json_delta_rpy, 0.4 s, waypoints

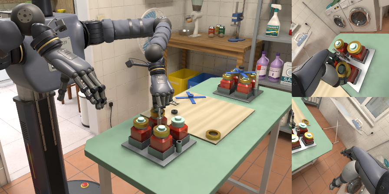R 490 -225 287, 1 0 -100, 94 34 0, 96, tips 15 -12 123, 21 106 124, 4 106 125, -13 107 122, -28 104 102. L 487 134 110, 0 0 -100, -77 64 0, 32, tips 16 -13 124, 16 -77 125, 6 -44 65, -10 -41 58, -21 -40 53. Base. Camera 990 -634 557, -54 74 -39, 81 59 -1

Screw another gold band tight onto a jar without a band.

{"right": {"position": {"x": -0.1, "y": -0.2, "z": 0.0}}, "left": {"position": {"x": 0.3, "y": 0.1, "z": -0.2}, "rotation": {"roll": -0.3, "pitch": 0.0, "yaw": -34.3}, "grip": 0.18, "thumb": {"thumb_x": 0.5, "thumb_y": -22.3, "thumb_z": -4.0}, "index": {"index_x": 2.3, "index_y": 22.9, "index_z": -5.1}, "middle": {"middle_x": 0.0, "middle_y": -1.4, "middle_z": -1.9}, "ring": {"ring_x": 0.0, "ring_y": -1.6, "ring_z": -1.9}, "little": {"little_x": 0.0, "little_y": -1.0, "little_z": -1.7}}}
